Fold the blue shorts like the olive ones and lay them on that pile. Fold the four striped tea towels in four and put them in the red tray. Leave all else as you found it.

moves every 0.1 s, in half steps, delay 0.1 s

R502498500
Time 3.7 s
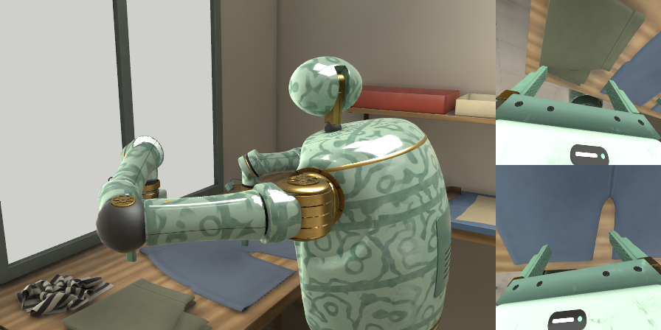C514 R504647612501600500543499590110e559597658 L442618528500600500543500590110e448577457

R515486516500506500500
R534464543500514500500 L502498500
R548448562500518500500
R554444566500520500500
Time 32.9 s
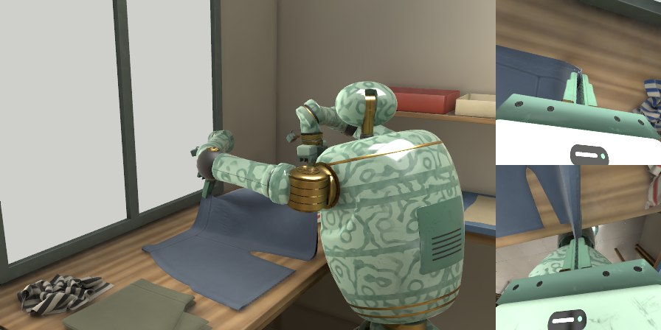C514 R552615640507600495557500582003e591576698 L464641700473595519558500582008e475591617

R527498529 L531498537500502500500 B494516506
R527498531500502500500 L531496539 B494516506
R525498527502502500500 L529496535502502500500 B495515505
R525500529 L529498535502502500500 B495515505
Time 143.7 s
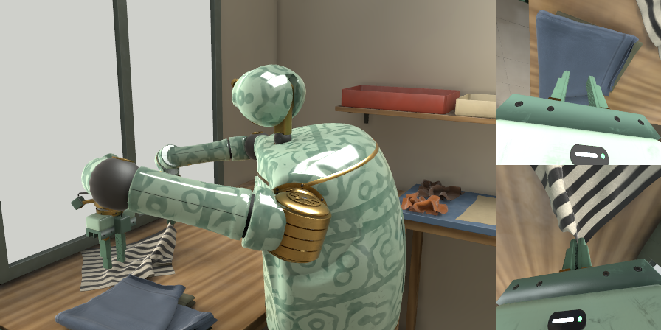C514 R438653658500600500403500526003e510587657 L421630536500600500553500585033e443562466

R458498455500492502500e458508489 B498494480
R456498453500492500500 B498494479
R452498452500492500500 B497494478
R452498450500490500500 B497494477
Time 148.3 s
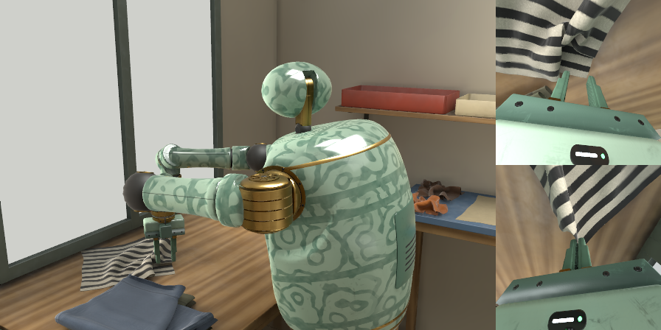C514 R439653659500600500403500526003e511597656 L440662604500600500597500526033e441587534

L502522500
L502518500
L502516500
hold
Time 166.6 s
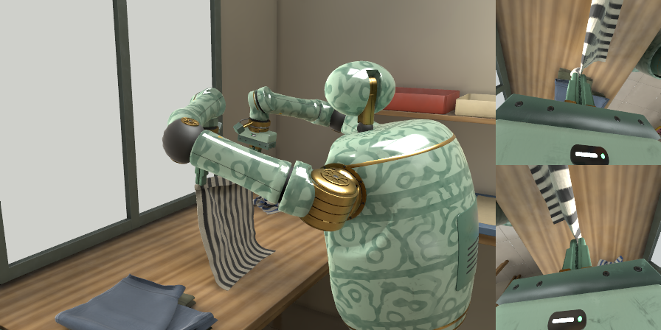C514 R505605649487599509417485554003e577567670 L468598594488599508583515446002e467554518

hold
hold
hold
R486518508498500498500 L486518508498500498500
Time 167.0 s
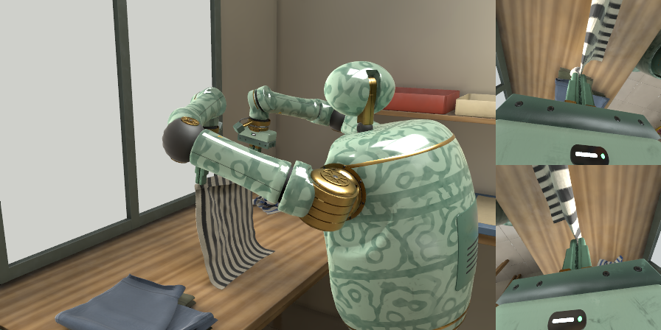C514 R505604649488599508417485554003e577567670 L468598594487599508583515446002e467553518

R471536519496500496500 L471536519498500494500
R463544525496500494500 L463546523498500494500
R463542523498500494500 L463542523498500494500
R465540521498500496500 L467540521496500496500
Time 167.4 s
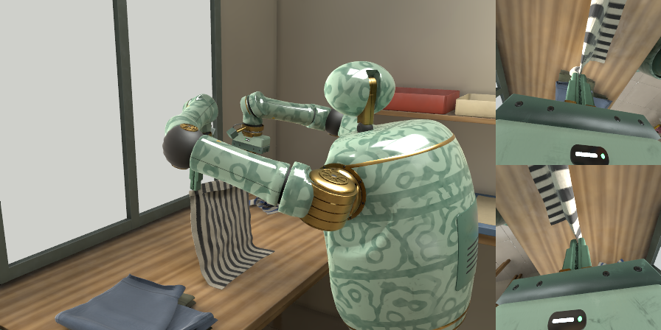C514 R499611652491599506417489554003e573571669 L463605597491599506583511445002e466559521

R465542523498500496500 L467542521496500496500
R465544525498502496500 L467542523496500496500
R465542523498502496500 L465542523498500496500
R465540523498500496500 L465540521498500496500
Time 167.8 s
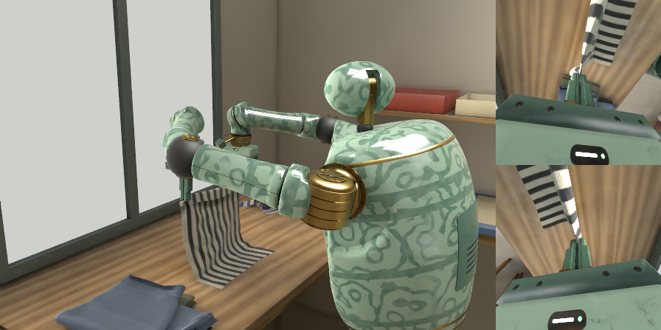C514 R492620657495600504417494555003e565577665 L456613602495600503583506445002e467566528

R465540523498500496500 L465542521498500494500
R465542523496500494500 L465542523496500494500
R467540521 L469540521
R488534508 L490532508500500502500
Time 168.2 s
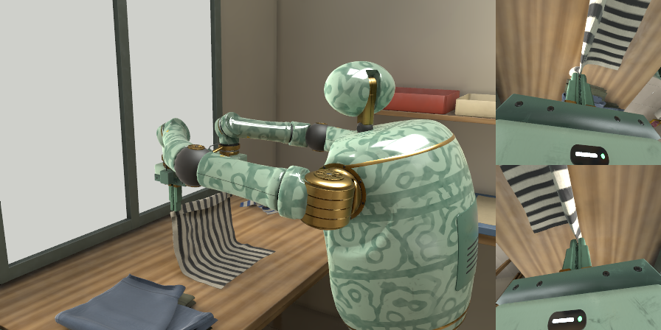C514 R485629662499600500417499555003e557582660 L448623607500600501584501445002e471573538

R512524492504500504500 L512522492504500506500
R525518483504500506500 L525518483504500506500
R527520483504500508500 L527520481504500504500
R527528483504500508500 L529528481504500506500
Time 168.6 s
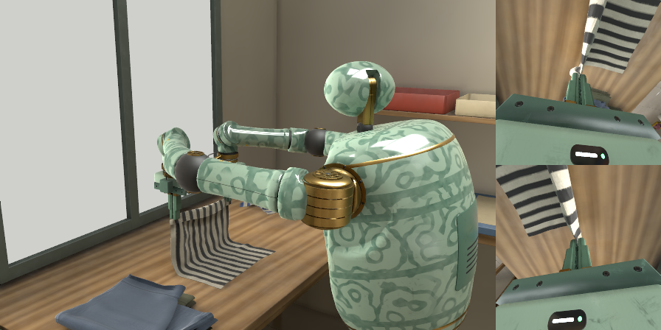C514 R485635662497600502417497555003e558586661 L448628607497600502584504445002e469576535

R529532481506500510500 L533534479506500510500
R531532479506500510500 L537536477506500512500
R531532481506500510500 L537534477508500510500
R531534481506500510500 L537536477508500510500
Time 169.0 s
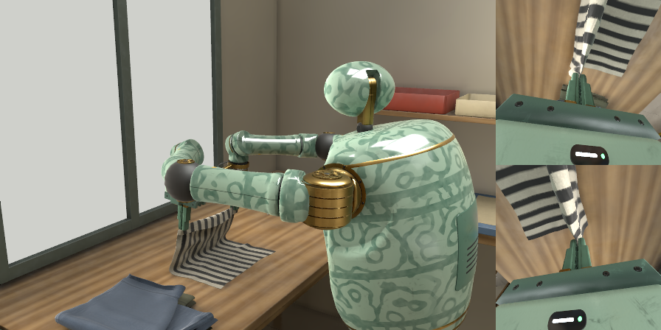C514 R491642658490599507417488555003e567590666 L455635603490599506583512446002e465579527

R531534481506500512500 L537536477506500510500
R531532479506500512500 L537536477506502512500
R531532479506500512500 L535534477506502512500
R529532479506500512500 L535534477508500510500
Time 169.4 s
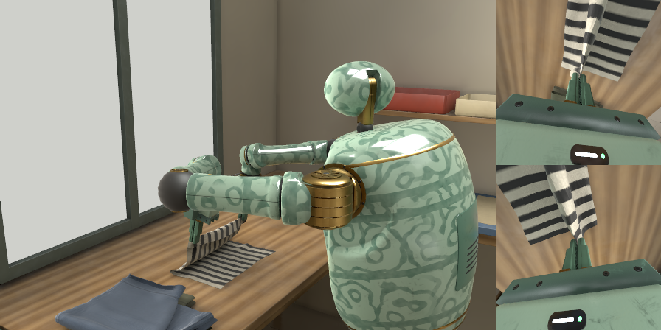C514 R497649654482598512419479554003e576595669 L462643598482598512582522446002e463582520

R529532481506500512500 L535536477506500510500
R529532481506500510500 L535536477506500510500
R531532481508500510500 L535534477506500512500
R531532479508500512500 L537534477508500512500
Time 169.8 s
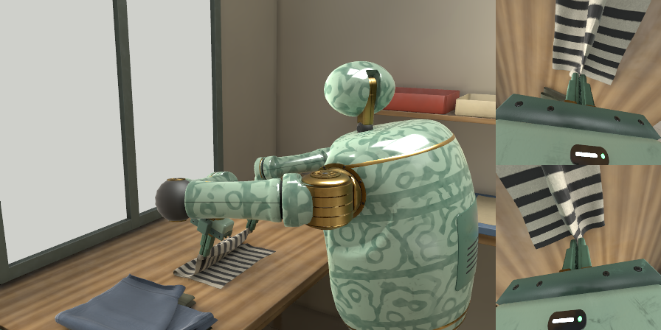C514 R503656650474595517421469553003e583600670 L469651593474595517579531448002e462586516

R529530481506500512500 L535532477508500510500
R518518487 L521520485504500506500
R508506496502500502500 L508508494
hold
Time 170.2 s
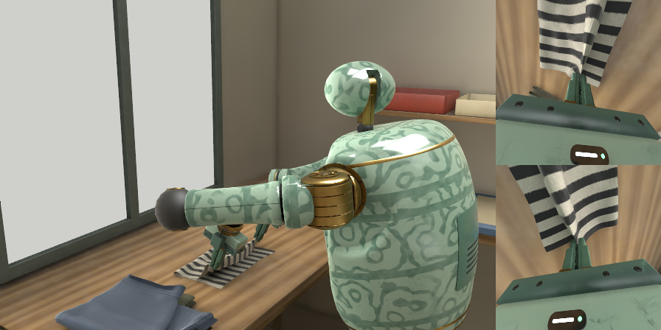C514 R509662646468592521423462551003e589604671 L476658589468592522577539450002e462590514

R500500500
hold
L500498500
hold
R502502498502500502500 L502502498502500502500
R506508496502500504500 L506510496504500504500
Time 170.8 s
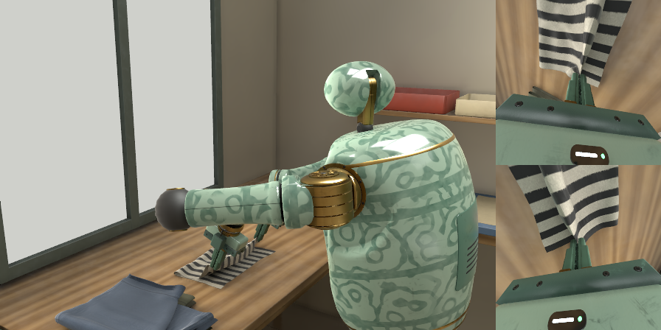C514 R509662646468592521423461551003e589604670 L476658589468592521577539449002e462590514

R512516494504500506500 L512520494504500506500
R512518494504500508500 L514524492504500508500
R512518492504500510500 L514524492504500508500
R512518492506500510500 L514526492506500508500
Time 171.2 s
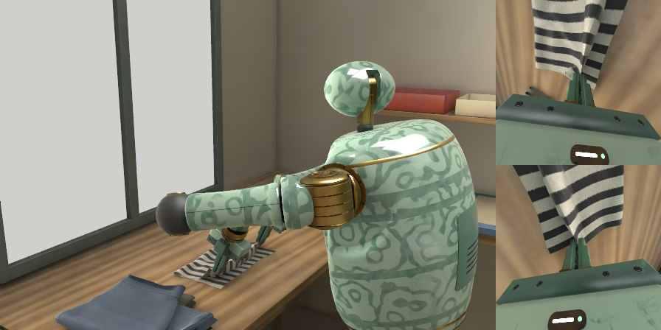C514 R510665645464590524425457550003e591607670 L477662588464590524575543450002e462593514

R512516492 L512522492504500508500
R506508496502500504500
L502502498
hold
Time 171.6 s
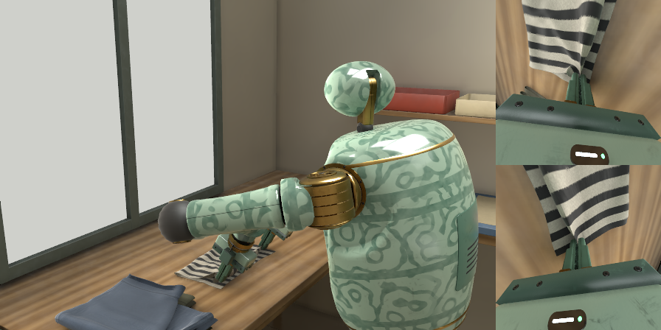C514 R512668644460588526427452549003e593609670 L479666586460588526573548452002e463597514

hold
R502500490 L498500490
R501500482 L495500482
L496500486
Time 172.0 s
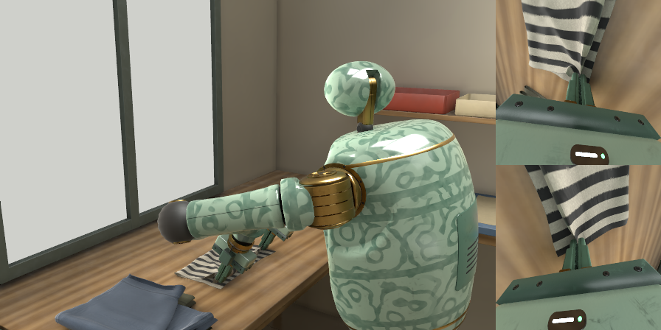C514 R512668643460588526427452549003e593610669 L479666585460588526573548452002e463597513

R500498496
L500498500
hold
hold
hold
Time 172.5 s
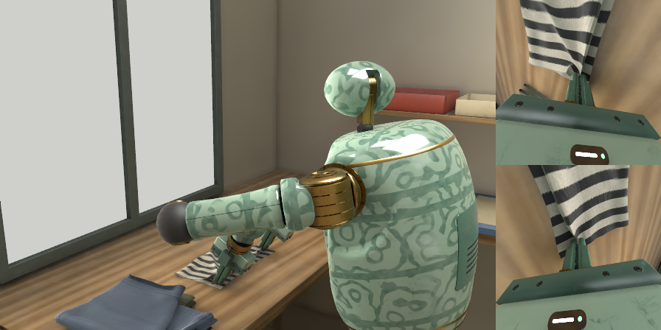C514 R512668642460588526427452549003e592610669 L479666584460588526573548452002e463597512

hold
hold
R500500500
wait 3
R506498498496500494511 L504500496496500494511
R510498494492500486524 L510500492494500488525
R514500492491500484500 L512498492491500484500
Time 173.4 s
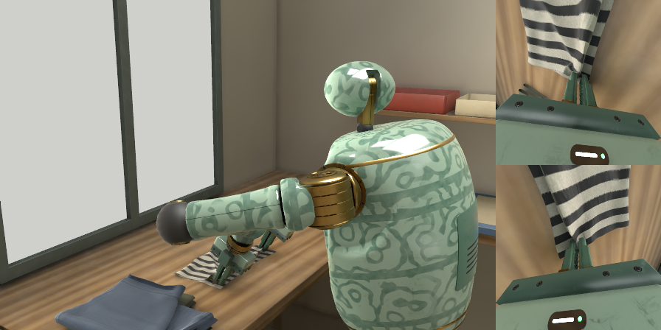C514 R512668642461588526426453549014e592610669 L479666584461589525574546451013e462597512

R514504490489500484514 L512500494489500484513
R514502492489500484500 L510498494489500484500
R516506491489500482500 L514498492489500484500
R520504487489500482500 L516500489490500486500
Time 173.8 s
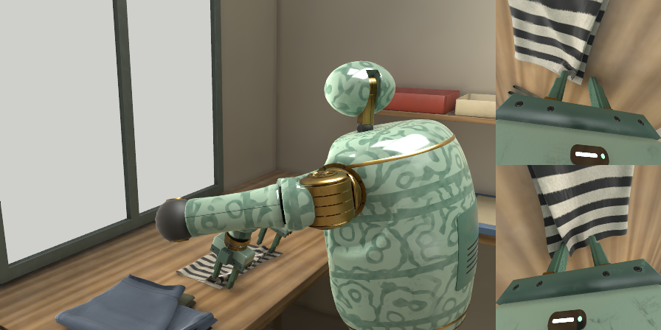C514 R515667640471594519422465552039e590608670 L481666582472594519579534448040e462595511

R523504483489500484500 L522502487492500486500
R525504483489500484500 L525502485491500484500
R525502485489500484500 L525502483489500484500
R523502485489500484500 L523502483489500484500
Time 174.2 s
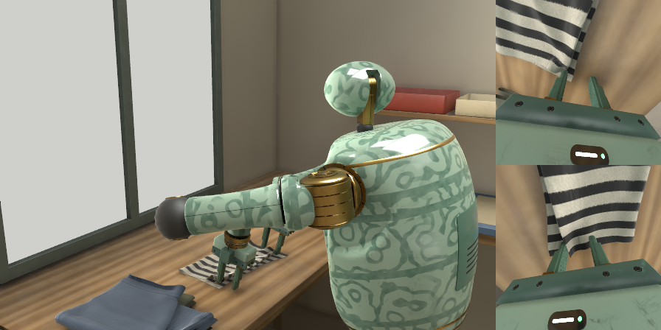C514 R519668637482598512419479554040e589606670 L485667580482598512582522446040e462594511

R521496485489500484500 L521494485489500484500
R510460494492500486500 L510458494492500486500
R498420502494500488500 L496420502492500488500
R492400506494500488500 L490402504492500488500
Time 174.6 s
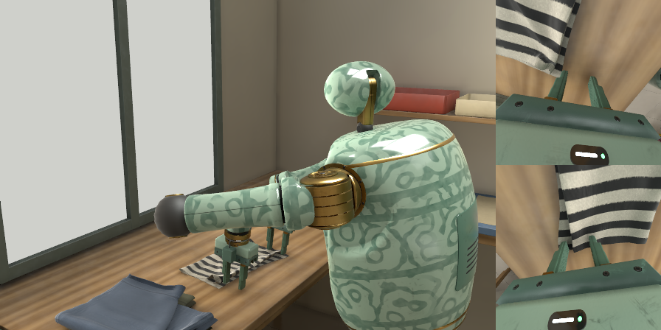C514 R523666635493600505417492555040e587603671 L489664577493600505583509445040e461591511

R492406504494500488500 L490406506494500490500
R494438502 L494440504496500494500
R498476500
L502498500
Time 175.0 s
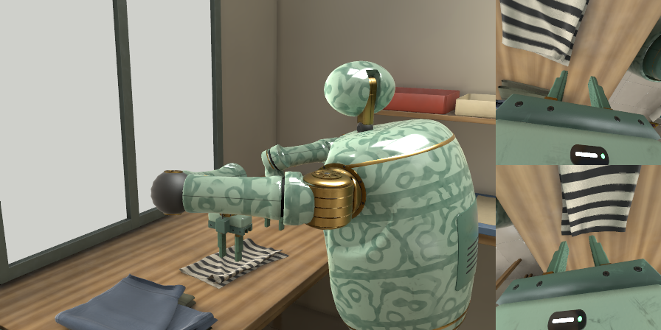C514 R521648636500600501417499555040e584592672 L487646578500600501584501445040e461579511

hold
R500498498500502500500 L500500502500502500500
R496500494500514500500 L497502520500514500500
R492504488500528500500 L493504540500528500500
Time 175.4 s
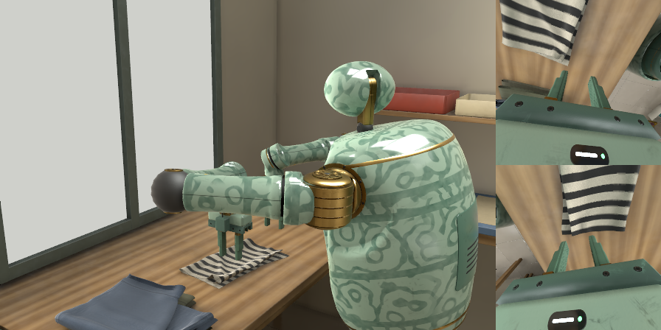C514 R521648636500600500417500556040e583592672 L488646578500600500583500445040e461579512

R488506486500534500500 L492504550500534500500
R488504486500536500500 L492504552500536500500
R489504484498536500500 L494506550500536500500
R489504484498534500500 L494504550502534500500
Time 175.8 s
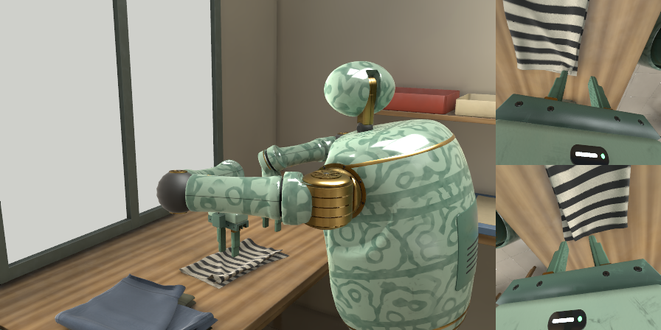C514 R519649633500600501432500573040e580591671 L486647588500600499569499427040e463582520

R487504484500534500500 L492504552502534502500
R487504484500534500500 L492504552502534502500
R489504484500534500500 L492504550502534500500
R489504484500534500500 L492504550502536500500
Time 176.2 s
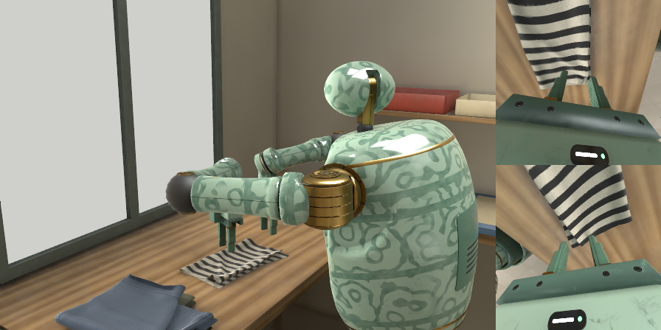C514 R516650630500600500452500588040e576590670 L484648599500600500548500412040e466586529

R489504484500536500500 L492504550502536502500
R490504486500536502500 L494506552500534502500
R488504486500536502500 L492504552500534502500
R490504486500534500500 L492504552502534500500
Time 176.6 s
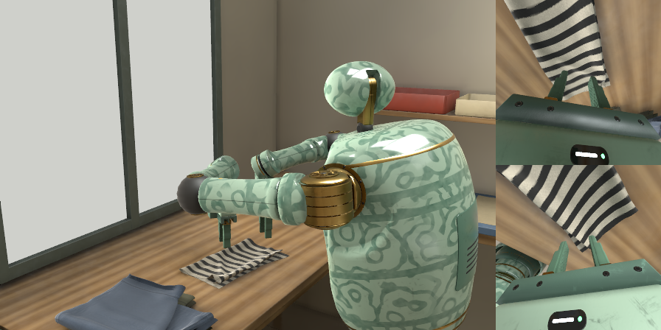C514 R513651627500600500477500597040e572589668 L483649610500600500524499403040e472589538

R489504484500534500500 L492504552502536500500
R489504482500534500500 L492504552502536502497
R489504484500534500500 L492504552502534502500
R490502486500532500500 L494504548502532502500
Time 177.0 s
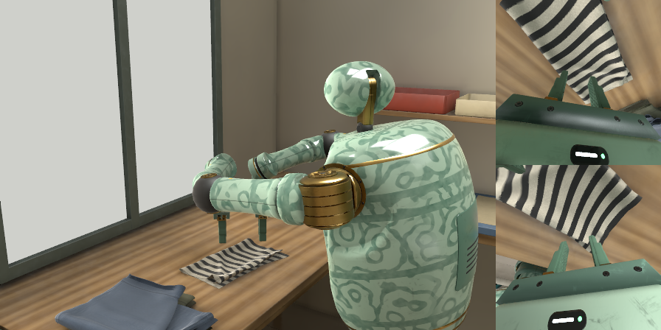C514 R511652624500600500502500600040e568588667 L481650621501600500498500400037e480592548

R492500490500522502500 L495502530502520502500
L498500510502508502500
hold
L500498500
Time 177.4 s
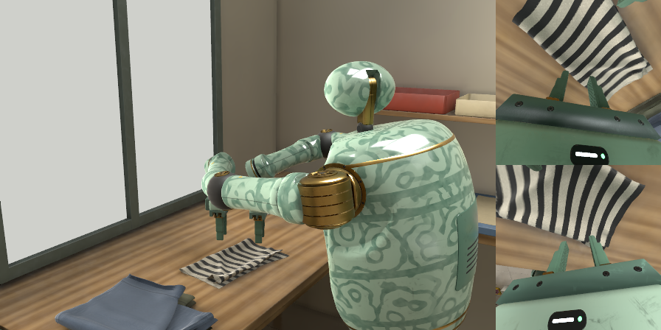C514 R509653622500600500518500598040e566588665 L480651627500600500482500402037e486593555

hold
B500501499
B502505492
B505513480
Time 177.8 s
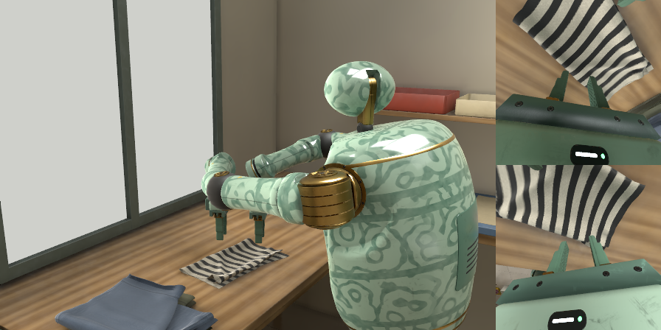C514 R509653622500600500518500598040e566588665 L480651628500600500482500402037e486593555

B508523464
B512531451
B515538440
B518543431
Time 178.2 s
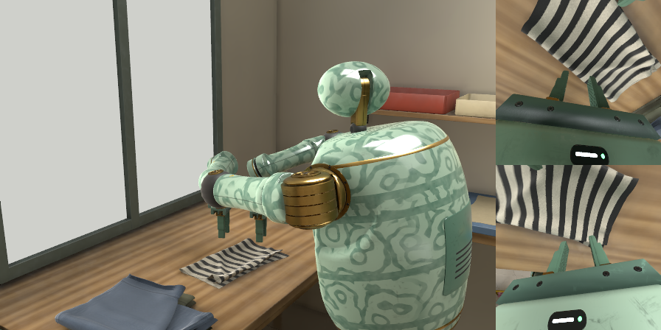C514 R511653624500600500527500596040e571588662 L482651633500600500473500404037e481593560

B519547426
B520548424
B519546426
B517542432
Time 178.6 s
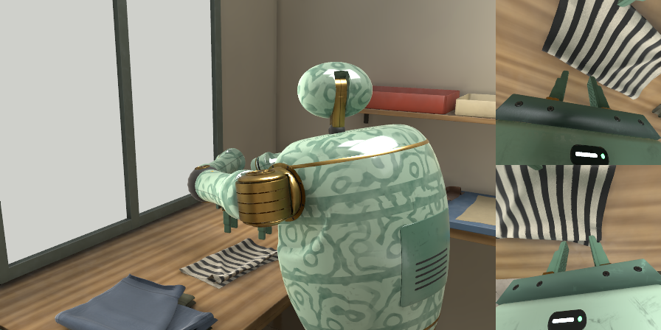C514 R514653629500600500547500588040e582588653 L488651643500600500453500412037e472593572

B515538440
B512531452
B509523464
B505514478
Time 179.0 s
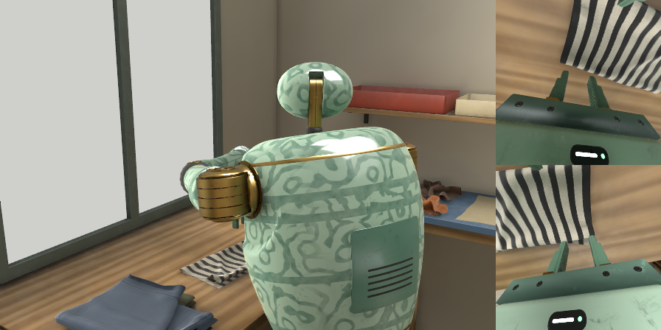C514 R518653632500600500562500579040e589588644 L495651651500600500438500421037e466593584

hold
hold
hold
hold
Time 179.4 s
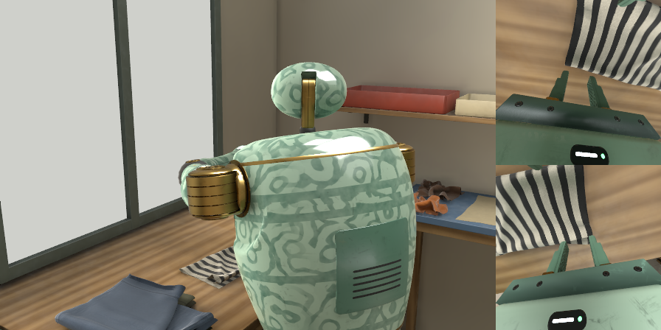C514 R519653633500600500565500576040e590588642 L496651653500600500435500424037e465593587

R504526500 L506526500
R510552500 L510552500500500500503
R514564500 L514566498
R512560500 L512560500500502500500
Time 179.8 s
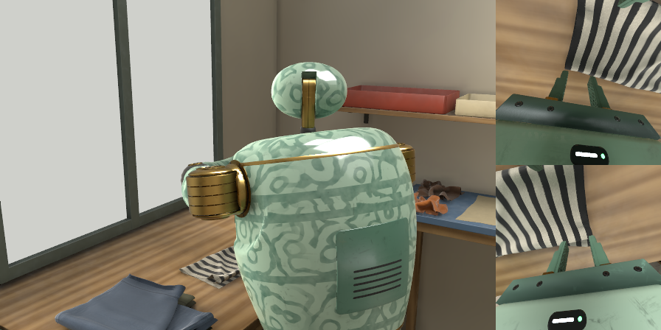C514 R520658633500600500565500576040e591591642 L497656653500600500435500424040e468596586

R508544498 L508544498
R504530498 L502530498
R500520498 L500522500
R500518498 L500518500500500500497
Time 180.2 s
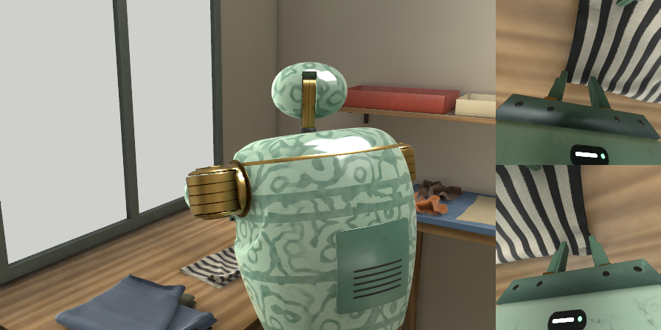C514 R522668633500600500565500576040e592598641 L499667652500600500435500424040e472601586

R500512500498500500497 L500510500500500500496
R500510500498500500509 L500506498
L500506498500500500503
hold
